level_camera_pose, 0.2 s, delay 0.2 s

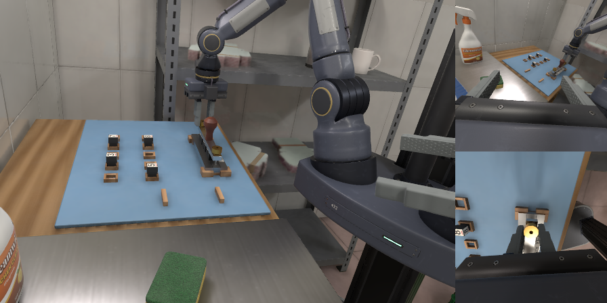R -31 337 911, 0 100 0, 91 0 42, 24. L 222 154 348, -79 18 59, 57 -15 81, 110. Base. Camera 416, 5 42 91, 99 -12 0
R492584478500600500591500542024 L556538337421518559557485581110 B500500500

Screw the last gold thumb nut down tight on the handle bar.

R492584478500600500590500457020 L555538337
